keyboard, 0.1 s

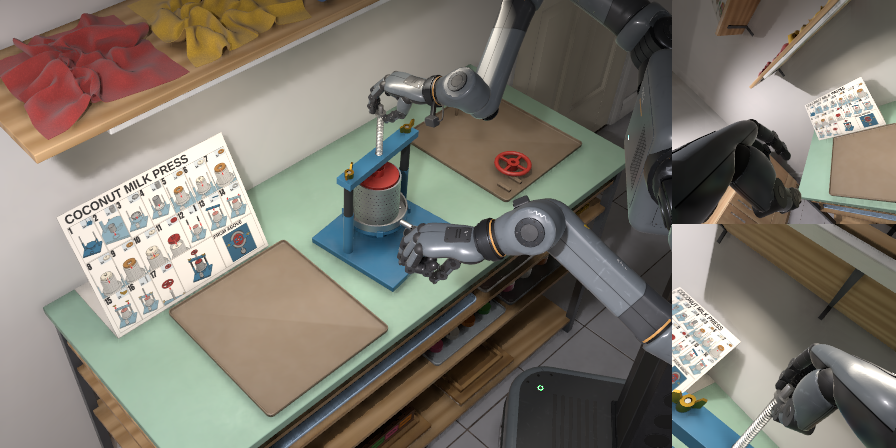R 96 1087 1442, -39 89 26, -72 -46 51, 15, tips 16 30 123, 25 63 124, 6 60 124, -13 41 57. L 135 1003 910, -33 94 7, 92 34 -20, 24, tips 17 -18 124, 26 -74 125, 6 -44 75, -13 -40 66. Base. Camera 2236, 0 70 71, 100 0 0

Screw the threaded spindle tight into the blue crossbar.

R> s1 e2 x15 thumb -1 -7 2 index 0 3 1 middle 0 2 2 ring 0 0 1
